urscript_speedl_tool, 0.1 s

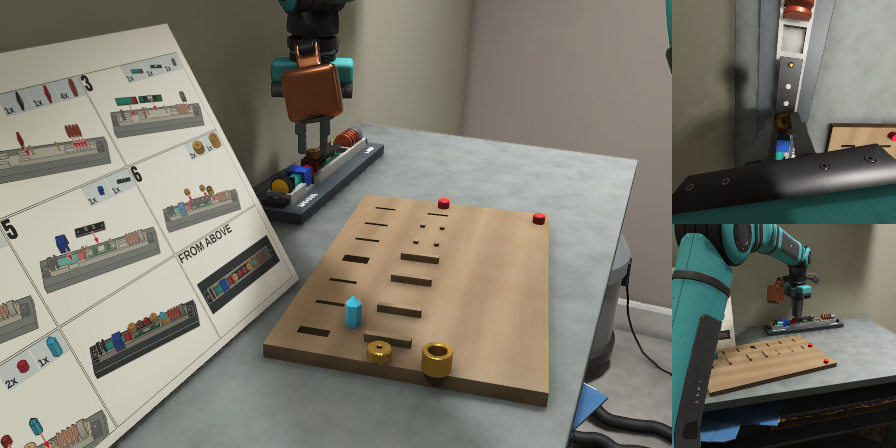R -31 289 943, 0 100 0, 100 0 -4, 20. Camera 358, 0 40 92, 100 -1 0

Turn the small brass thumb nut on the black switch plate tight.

speedl(in_tool([0.000, 0.000, 0.000, 0.00, -0.01, 1.88]), a=5)
rq_move(255)
